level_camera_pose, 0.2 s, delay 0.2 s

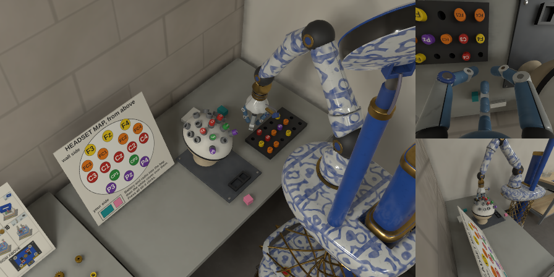R 167 1477 1228, -11 99 -6, -95 -12 -27, 26, tips 0 -22 147, 19 10 147, -18 10 146. Base. Camera 2331, -1 79 61, 100 1 0
R542869557489599494405488473026t500500500i500500500m500500500 B500500500

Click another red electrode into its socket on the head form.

R550882562499600499404499472026
